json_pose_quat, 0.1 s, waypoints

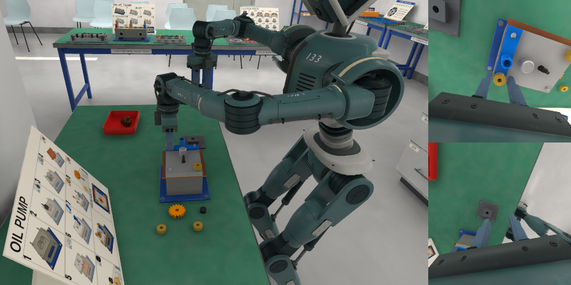R 396 -279 223, 0 0 -100, -87 -49 0, 40. L 531 -10 120, 1 0 -100, -5 100 0, 35. Base. Camera 526 830 638, -15 -84 -52, -99 14 4
{"right": {"position": [0.396, -0.279, 0.223], "rotation": [0.000, 0.863, -0.506, 0.000], "gripper": 0.040}, "left": {"position": [0.531, -0.010, 0.120], "rotation": [0.004, -0.023, 1.000, -0.002], "gripper": 0.035}, "base": [0.000, 0.000, 0.000]}

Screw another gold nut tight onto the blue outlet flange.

{"right": {"rotation": [-0.002, 0.862, -0.507, 0.001]}, "left": {"position": [0.531, -0.011, 0.121], "rotation": [0.003, -0.452, 0.892, -0.003]}}
